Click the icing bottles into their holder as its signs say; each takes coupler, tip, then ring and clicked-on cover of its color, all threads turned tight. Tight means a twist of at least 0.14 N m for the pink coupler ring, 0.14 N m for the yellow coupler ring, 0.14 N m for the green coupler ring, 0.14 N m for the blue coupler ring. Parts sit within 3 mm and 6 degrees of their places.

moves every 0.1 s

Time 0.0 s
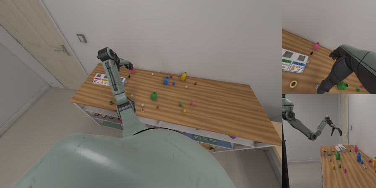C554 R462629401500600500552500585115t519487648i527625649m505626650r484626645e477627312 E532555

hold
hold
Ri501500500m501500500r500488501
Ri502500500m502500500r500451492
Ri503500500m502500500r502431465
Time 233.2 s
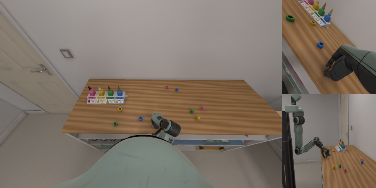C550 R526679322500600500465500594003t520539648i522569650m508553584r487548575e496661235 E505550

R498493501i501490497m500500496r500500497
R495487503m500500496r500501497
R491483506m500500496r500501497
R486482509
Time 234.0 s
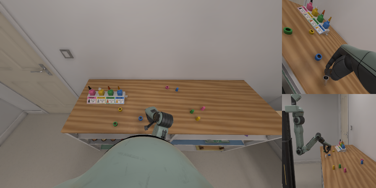C550 R514667330501600499465501594000t520546647i523562648m508554576r487550568e501662242 E505550

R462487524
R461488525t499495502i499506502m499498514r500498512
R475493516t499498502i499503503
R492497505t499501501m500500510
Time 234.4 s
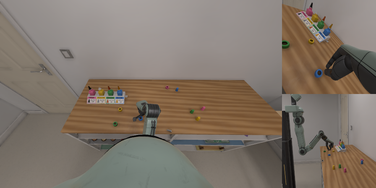C550 R499662339501600499465501594000t520543648i522566650m508552587r487549577e503662250 E505550

Rt500504500i501496500
R501500499500500500500t500505500
B494500500
R499500501t500504500i500499500 B482500500
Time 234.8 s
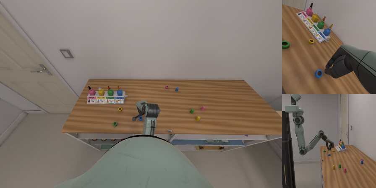C550 R499662339501600499465501594000t519547649i523563651m508552589r487549579e503662249 E505550

Rt500503499i500496499 B468500499
Rt501506498i501491497m500500497r500500497 B460500499
Rt501503498i501494498m500499496r500500496 B460500499
Rt501504499m500500496 B468500500
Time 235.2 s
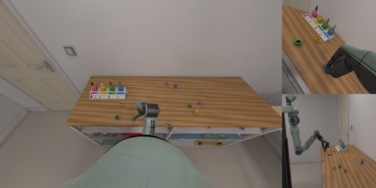C550 R499661340501600500465501594000t519547649i522562650m508552587r487549577e503662252 E505550

Rm500500496r500500497 B481500500
Rt500504499r500501497
Ri500496499
Rt500503499
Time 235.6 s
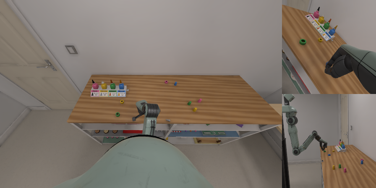C550 R499662339501600499465501594000t519547649i522563650m508552583r487550573e503662250 E505550

Ri501496499
hold
hold
hold
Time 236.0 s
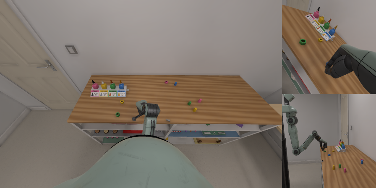C550 R499661339501600499465501594000t519547649i523562650m508552583r487550573e503662251 E505550

R503500500500501499500i500497499
R506500499501502497500t500497499i499504500m500500501r500499502
R511500498502503495500t500486500i497519502m500500504r500499505
R515501498502505493500t500480500i497524501m500500506r500499506
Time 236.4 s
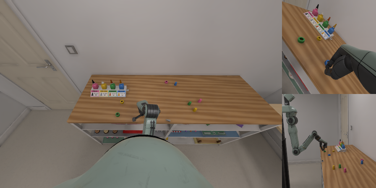C550 R502662339505600501468501595000t519542648i522565651m508552584r487549575e503662249 E505550

R522501498503507490500i497525500m500500505
R527502498503509487500
R530502497503510485500i500504498
R531502497503510484500i500499499
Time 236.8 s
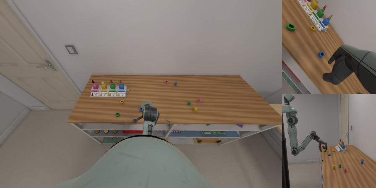C550 R514662338523597503480501598025t519526649i519588651m508552589r487549579e502662244 E505550

R533502497503511484500
R533503498502511484500
R533504498501511483500
R533504498500511483500t501501500
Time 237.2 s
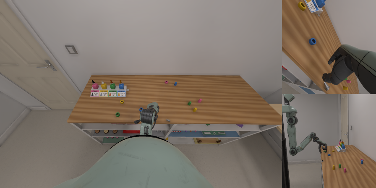C550 R529663337545589501497501600025t519526649i520587650m508552589r487549579e501662239 E505550

R533505498500510483500
R533506499499510484500t500501500
R532507499499510484500
R529507500499509485500
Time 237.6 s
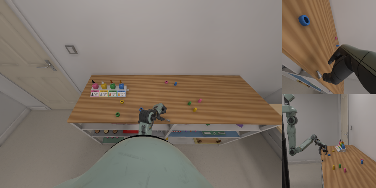C550 R545665336565576491513500599024t519527649i520587650m508552589r487549579e501662237 E505550

R524508500498508488500
R519509500498506491500
R513508500499504493500
R507506500499502496500
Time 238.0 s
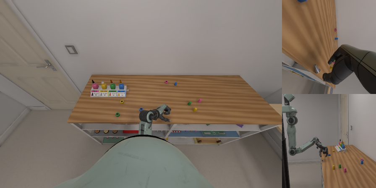C550 R554668336574566483522500597024t519527649i520587650m508552589r487549579e501662237 E505550

R503503499500501498500
hold
hold
hold
hold
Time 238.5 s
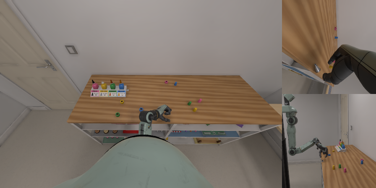C550 R555669336575564482523500597024t519527649i520587650m508552589r487549579e501662237 E505550

R501503500500502500500
R501507500500504500500
R502512499500507500500
R504516498500509500500
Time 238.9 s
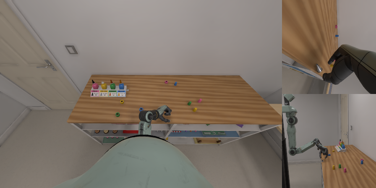C550 R555672335573564478529500596024t519527649i520587650m508552589r487549579e501662238 E505550

R503518498500507500500
R502518499500505500500
R501514500
R500508500
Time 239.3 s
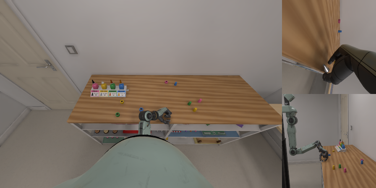C550 R556679334571564472537500593024t519527649i520587650m508552589r487549579e502662239 E505550

hold
R500501500
hold
hold
Rt500501500i500498500
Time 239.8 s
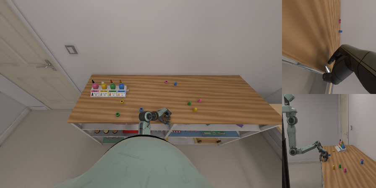C550 R556680334571564472537500593023t519527649i520587650m508552589r487549579e502662238 E505550

Rt500504500i500495500
Rt500504500
Rt500504500i501495500
Rt500504500i501495500
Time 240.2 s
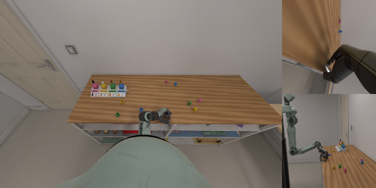C550 R556680334571564472537500593016t519531649i520581650m508552589r487549579e502662238 E505550

Rt500504500i501495500
Rt500504500i500495500
Rt500504500i500495500
Rt500504500i500495500
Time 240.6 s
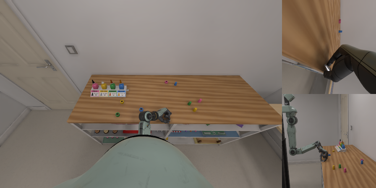C550 R556680334571564472537500593008t520536649i521575650m508552589r487549579e502662238 E505550

Rt500504500i501495500
Rt500504500i501495500
Rt500504500i501494500
Rt500504499i501494498m500500499
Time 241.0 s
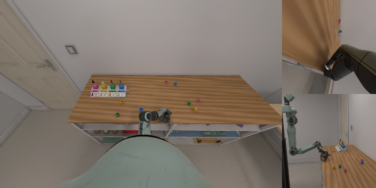C550 R556680335571564472537500593004t520539649i521572651m508552589r487549579e502662239 E505550

Rt501509497i502489496m500500497r500500497
Rt501511496i502488495m500500496r500500496
Rt501506498i501494498m500500496
Rm500500496r500500497
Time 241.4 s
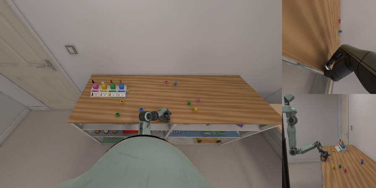C550 R556680334571564472537500593003t520539648i522570650m508552585r487549575e502662238 E505550

Rm500500496r500500497
Rm500500496r500500497
Rm500500496r500501497
hold
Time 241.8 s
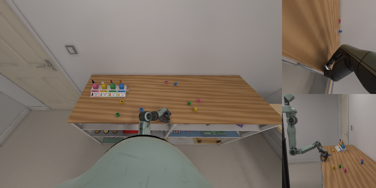C550 R556680334571564472537500593003t520539648i522571650m508552579r487549571e502662238 E505550

R500500500m500501497r500501497
R500497500
R500494500500500501500
R499491501501500504500r500501499
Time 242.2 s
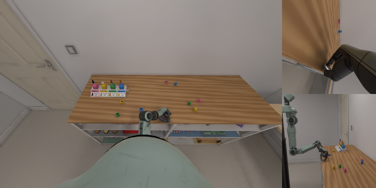C550 R556678334570565472537500593004t520539648i522571650m508553577r487550569e502662239 E505550

R498489502502500507500
R498488504504500510500
R498488504506500514500t501507498i501493498
R497489505507500516500t501506498i500494498
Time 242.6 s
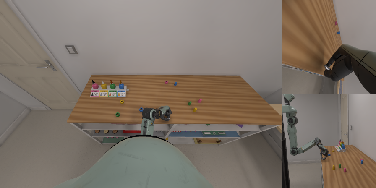C550 R554674336557579477537500593004t520539648i522571650m508553577r487551568e502662242 E505550

R496491505507500517500t501507498
R496493505507500518500t501508498i501492498m500500499
R497494506507499518500t501510498i501490497r500501499
R497495506507499518500t502511497i502489496
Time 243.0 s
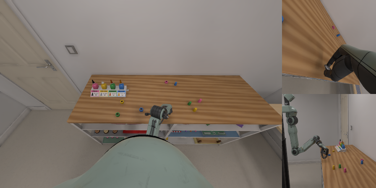C550 R552672339534593487536501593003t520540648i521570650m508554576r487552568e503662247 E505550

R497496505507500518500t502513496i502487495
R497496505507500518500t502514496i503486495m500501499
R498497505507500517500t501513496i502488496
R498498505507500517500t501511497i501489497
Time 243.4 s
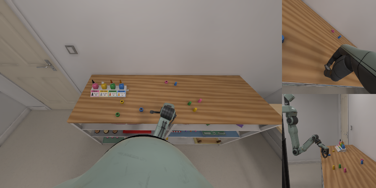C550 R549670342508600497535500594003t520540648i522570650m508554576r487552568e506661251 E505550

R497499505507500518500t501509497i501491497
R497500505507500518500t501505499i501494498
R497501505507500518500
R497500505507500518500t501506498i501493498
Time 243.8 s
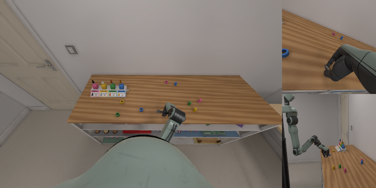C550 R547670345480598507535501594004t520539648i522570650m508554576r487552568e508661252 E505550

R497501505507500518500t501506498i501494498m500499501
R497502506507500518500
R497503506507500518500r500500501
R497503505507500517500
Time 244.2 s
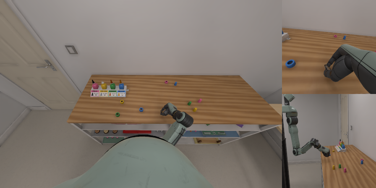C550 R544671347457589515535501594004t520539648i522570650m508554576r487552568e511661253 E505550

R497504505507500517500
R496506505507500518500
R496507505507500518500
R497507505506500516500
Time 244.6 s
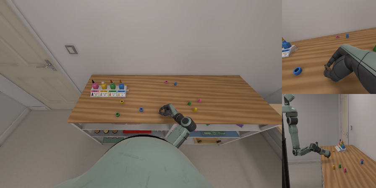C550 R541673350432570524534500594004t520539648i522570650m508554576r487552568e512661252 E505550

R497507505505500514500
R498506503504500510500t501508498i501493498
R499504502503500506500t501506499i500495499
hold
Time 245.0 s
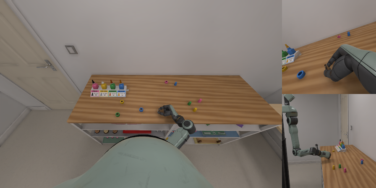C550 R540674352424559527534500594004t520539648i521571650m508553576r487552568e512661252 E505550

Ri501494498
hold
hold
hold
R499501500
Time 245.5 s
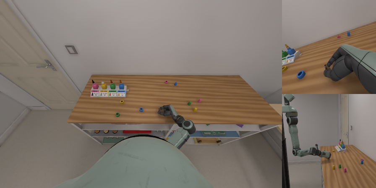C550 R540674352424559527534500594004t520539648i522571650m508554576r487552568e512661252 E505550

R499503499
R499506499
R500509500
R500509500
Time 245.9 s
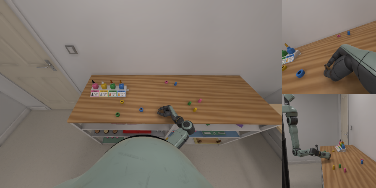C550 R540677351424559527534500594004t520539648i522571650m508554576r487552568e512661251 E505550

R500509499
R500507499
R500504500
hold
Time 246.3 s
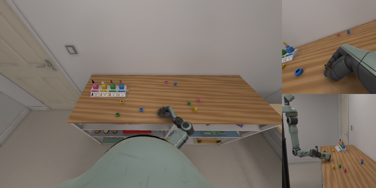C550 R540680351424559527534500594004t520539648i522571650m508554576r487552568e511661251 E505550

hold
Rt501508498i501493498
Rt501509498i501491498r500500499
Rt501508498i501493498
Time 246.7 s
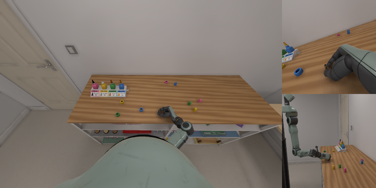C550 R540680351424559527534500594003t520540648i521571650m508553576r487552568e511661251 E505550

R499501500t500502499i500497499r499500500
Rt500499500i500500499r500500501
Rt500499500i500501500
R500499500t500499500i500501500
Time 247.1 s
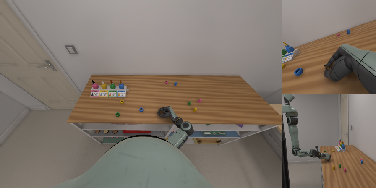C550 R540680351424559527534500594006t520538648i521572650m508554576r487552568e511661251 E505550

R500497500t500499500i500501500
R500494500t500497500i500503500
R500488500t500493500i499507500m500500502r500499503
R500482500t500490500i499510500m500497505r500497507
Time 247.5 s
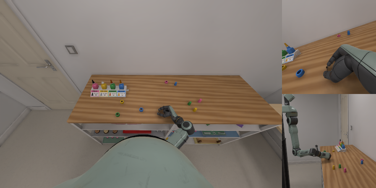C550 R540676351424559527534500594013t520533648i521578650m508553578r487551571e511661251 E505550

R500480500t500489500i499512500m500499508r500497508
R500481500t500489500i499512500m500500505r500499506
R500486500t500491500i499510500m499501507r500500504
R500492501
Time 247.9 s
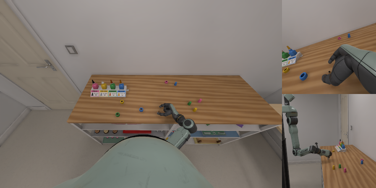C550 R540669351424559527534500594033t520520648i520592650m508552587r487549579e513661252 E505550

R500496501m500500504
R500499500
hold
hold
R500499500499500499500t500503500i500498500
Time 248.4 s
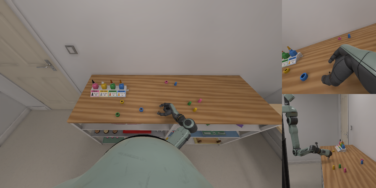C550 R540668351424559527534500594035t520519648i519593650m508552589r487549579e513661252 E505550

R500498500499500496500t500506500i500495500
R499498501498500492500i500495500
R498497501496500489500t500504500i500495500
R497496501494500486500
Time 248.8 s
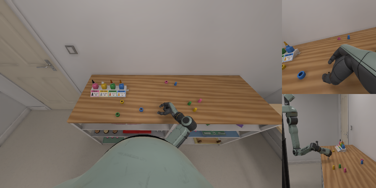C550 R540668351433570524534500594026t520525648i520588650m508552589r487549579e513661253 E505550

R497496501494500484500t500499500i500499500
R496496501494499483500t499500500i500498500
R496496501493499482500t500506499i501493499m500500499r500500499
R496497502493500482500t500501500i500499500m500500501r500500501
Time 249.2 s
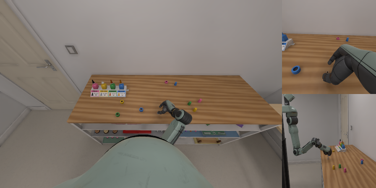C550 R539667352454587516533500594021t519527648i520583650m508552589r487549579e512661254 E505550

R496498502494500482500i499502500
R496499502494500482500
R496500502493500482500
R496502502493500483500
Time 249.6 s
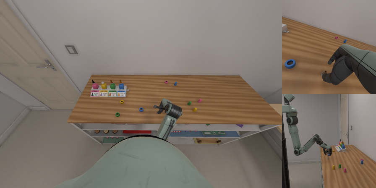C550 R539667352480598507534500594024t519526648i519586650m508552590r487549580e510661256 E505550

R496503501494499484500
R496503501495499487500
R497503501497500490500
R499502500498500494500
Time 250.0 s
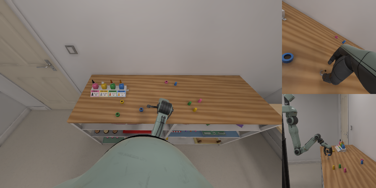C550 R538669352498600501533500594025t519525648i519586650m508552590r487549580e507661256 E505550

R500502500499500497500
hold
hold
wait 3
R500502500t500503500i500497500
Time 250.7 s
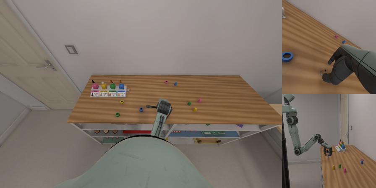C550 R538669352500600500533500594024t519526648i519586650m508552590r487549580e507661256 E505550

R500505500t500505500i501495500
R500510499
R501514499t500504500i501495500
R501516499t500503500i500496500
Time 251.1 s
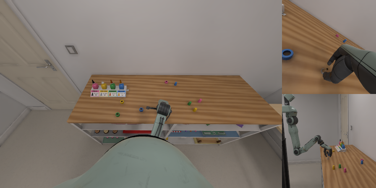C550 R538674352499600500533500594016t520531648i521580650m508552590r487549580e506661254 E505550

R500515500t500503500i500496500
R500511500500500499500t500504500i500495500
R500507500t500504500
R500503500500500500500t500504500i501495500
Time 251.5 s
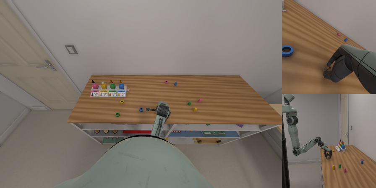C550 R538678352500600500533500594009t520536649i521575650m508552590r487549580e505661251 E505550

Rt500504500i501495500
Rt500504500i501495500
Rt499504500i500495500
Rt500501500i500499500
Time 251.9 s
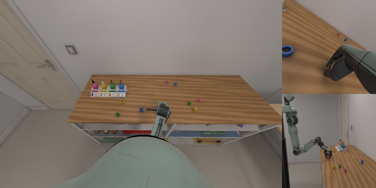C550 R538678352500600500533500594004t519539649i521571651m508552590r487549580e505661251 E505550

Rt500504498i500495498m500500498r500500498
Rt501508497i501492497m500499496r500500496
Rt501510497i501491497
Rm500500496r500500496
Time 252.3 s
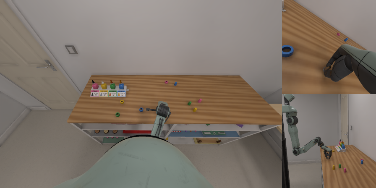C550 R538678352500600500533500594002t520539648i521570650m508551586r487549576e505661251 E505550

R500496500m500500496r500500497
R498491500m500500496r500500497
R494487503500499500500m500500496r500501497
R488485507500498500500
